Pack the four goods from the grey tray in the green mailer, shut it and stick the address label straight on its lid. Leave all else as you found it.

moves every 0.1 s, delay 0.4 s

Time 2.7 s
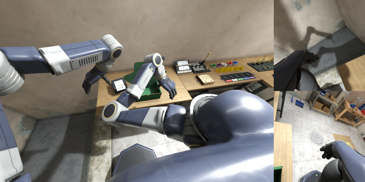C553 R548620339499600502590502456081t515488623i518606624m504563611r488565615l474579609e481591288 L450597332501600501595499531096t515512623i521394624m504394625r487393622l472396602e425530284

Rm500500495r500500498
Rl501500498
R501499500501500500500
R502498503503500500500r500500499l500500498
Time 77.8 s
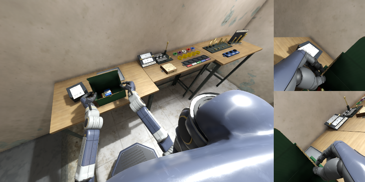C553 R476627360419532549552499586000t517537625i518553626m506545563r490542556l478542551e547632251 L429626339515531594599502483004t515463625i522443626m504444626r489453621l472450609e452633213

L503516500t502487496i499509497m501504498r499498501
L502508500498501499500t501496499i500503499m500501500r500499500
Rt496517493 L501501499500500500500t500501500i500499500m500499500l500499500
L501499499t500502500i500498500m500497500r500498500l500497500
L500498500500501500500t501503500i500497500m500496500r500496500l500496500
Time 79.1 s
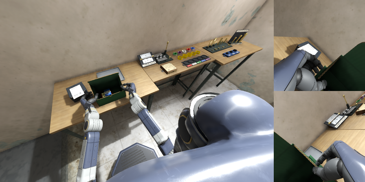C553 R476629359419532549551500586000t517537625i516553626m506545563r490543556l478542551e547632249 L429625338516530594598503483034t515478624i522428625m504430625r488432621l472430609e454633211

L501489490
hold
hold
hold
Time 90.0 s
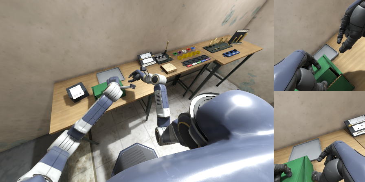C553 R488621370420560500498498600015t515526625i515568625m506544574r490540566l478539560e539633276 L467626355493596528523528407019t516476624i515427625m506456574r490460566l479461559e425615263

R488494511501492494500 L500508499490500497500t500501500i500503500
R491495507501494495500 L500508499492500498500
R495496503500496497500 L500506498495500499500t500499500i500503500
R498498501 L500507497
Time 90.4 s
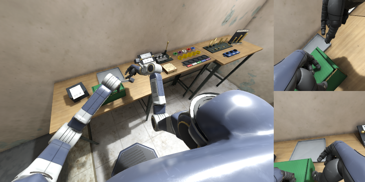C553 R481618377431571485479499598015t515526625i515568625m506544574r490540566l478539560e534626295 L468630353499600502524502403023t515479624i515426625m506456574r490460566l479461560e427608271

R499500500
L500507498498500500500i501504500
hold
L500507497
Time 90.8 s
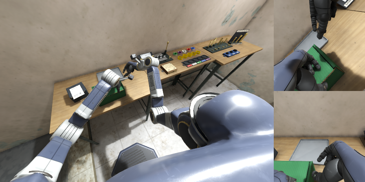C553 R479617379435574481472500596015t515526625i515568625m506544574r490540566l478539560e533623301 L468631354501600495524495403022t515479624i514426625m507456574r490460566l479461560e427607273

hold
Li501504500
R499500499
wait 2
Li502504500
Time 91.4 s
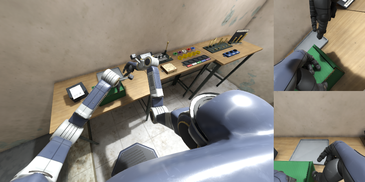C553 R479617380435574481473500596015t515526625i515568625m506544574r490540566l478539560e533623301 L468631354501600495524495403022t515478624i515427625m507456574r490460566l479461560e428607273

hold
L500506497
L501497497
L501486497i501505500
L500473499i500501500
L500469499i499498500
L500480499i499497500
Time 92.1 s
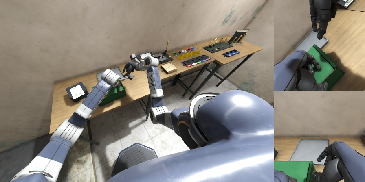C553 R478617379435574481473500596015t515526625i515568625m506544574r490540566l478539560e533623301 L468630353501600494524494403021t515478624i516429625m507456574r490460566l479461560e428606273

L500493499
hold
Li499499500
hold
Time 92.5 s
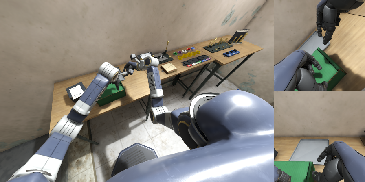C553 R478617379435574481473500596015t515526625i515568625m506544574r490540566l478539560e533623301 L468620353501600494524494403020t515478624i516430625m507456574r490460566l479461560e428603276

hold
L499499498
hold
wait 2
Lt500501501i500498501m500500501
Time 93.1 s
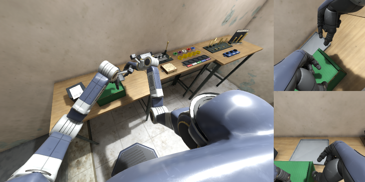C553 R478617379435574481473500596015t515526625i515568625m506544574r490540566l478539560e533623301 L468620353501600494524493403021t515478624i515428625m507456574r490460566l479461560e428602277

Lt500508502i501490502m499501510
Lt500520501i502479501m498488532
Lt500525500i505476500m497457548
Lt500525498i507478498m499442540
Li506486498m502448519
Lt500509498i504493498
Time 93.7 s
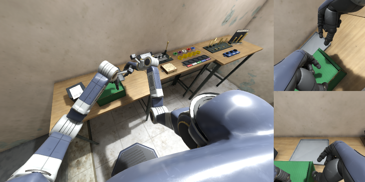C553 R478617379435574481473500596015t515526625i515568625m506544574r490540566l478539560e533623301 L468620353501600494524493403034t515486626i516418627m506457586r490460566l479461560e428602277

Lm502489499
hold
Rt500506500i500495500 L493499496502499500500t500492501i500512501m500508500e493501496
L482500493506497501500t500487501i500515501m500512500e485508487
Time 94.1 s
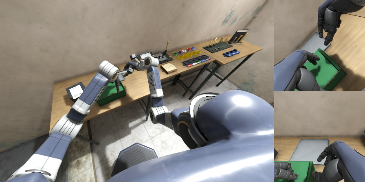C553 R478617379435574481473500596015t515526625i515568625m506544574r490540566l478539560e533623301 L468620353501600494524493403096t515510624i523396625m506397626r490460566l479461560e428602277

Ri500495500 L469501490511496502500t500485501i500513501
Rt500504499i500496499 L460501487514495503500t500487500i500511500m500511500
Rt501509498i501492498m500500498r500501498l501501498 L455501485516494503500t500487500i500511500m500512500
Rt500501500i500499500m501500500r500501500l501500500 L455501485516494504500t500486500i500510500m500512500
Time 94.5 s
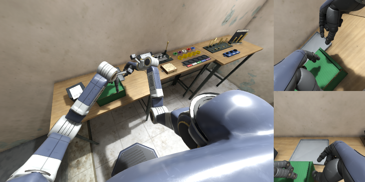C553 R478617379435574481473500596009t515530625i515565626m506544574r490540566l478539560e533623300 L464620352501600498526498403087t515505624i523405626m506401626r490460566l479461560e425604274

L455501485516494504500t500487500i500511500m500512500e489525453
Rt500496501m500500501r500500501 L456502486516495504500t500489500i500512500m500512500
L456504487516495503500t500491500i500512500m500513500
L457505487516494503500t500491500i500506500m500512500
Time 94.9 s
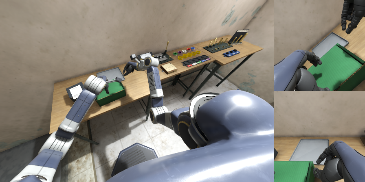C553 R478617379435574481473500596000t515537624i516558624m506544573r490540565l479539559e533623301 L446621347495598520533521408057t515489624i523418626m506415626r490460566l479461560e417615257

Rt500499500 L458507487516494504500t500498500i500506500m500506500
L459510487516494504500t500497500m500505500
L460512488516494503500t500500499i500502499m500502499
L462513490516494503500t500494499i500503499m500504499r500500499l500500499
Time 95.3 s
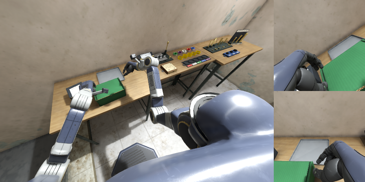C553 R478617379435574481473500596005t515533625i515561625m506544574r490540566l479539560e533623301 L426622343488590543539544419031t515476624i523431626m506430626r490460566l479461560e420626234

L468511491514495503500t500499500i500501500m500501500r500499500l501500500
L476508492510497503500t500495499i500503499m500503499r500500499l500500499
L484505495507498502500t501491498i500505499m500504498r500500497l500500497
L493502497t500500501i500499500m500499500r500500501l500500501
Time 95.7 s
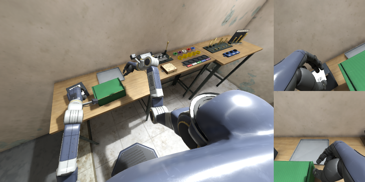C553 R478617379435574481473500596005t515532625i515561625m506544574r490540566l479539560e533623301 L408626339479576561543563436024t515474624i523435625m506435625r490460566l479461559e439633218

Lt500503501r500500501l500500501
hold
hold
hold
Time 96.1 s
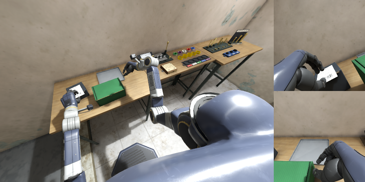C553 R478617380435574481473500596005t515532625i515561625m506544574r490540566l479539560e533623301 L400629337475569568543571444013t516467623i523439624m506438624r490460564l478461558e447634215

L499507502
L496514506
L494515509
L492513510
L491510511
